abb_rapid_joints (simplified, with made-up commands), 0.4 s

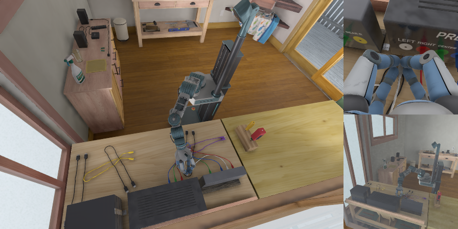R joints -55 1 55 64 -34 21 113, 375 748 90, -13 72 -68, 78 -35 -52, 14, tips 0 -15 155, 12 0 154, 0 18 157, -19 0 157. Torso joints 557. Base. Camera 592 971 1083, -18 -54 -82, -97 22 7
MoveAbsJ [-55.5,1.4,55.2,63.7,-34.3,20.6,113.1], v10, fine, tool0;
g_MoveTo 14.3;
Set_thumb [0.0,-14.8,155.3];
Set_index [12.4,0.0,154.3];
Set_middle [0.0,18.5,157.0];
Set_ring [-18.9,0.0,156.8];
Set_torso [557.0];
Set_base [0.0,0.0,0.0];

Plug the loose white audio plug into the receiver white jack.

MoveAbsJ [-55.3,1.4,55.2,63.5,-34.5,20.6,113.3], v10, fine, tool0;
g_MoveTo 0.0;
Set_thumb [0.0,-14.7,155.3];
Set_index [12.7,0.0,154.1];
Set_middle [0.0,12.2,154.7];
Set_ring [-12.4,0.0,154.2];
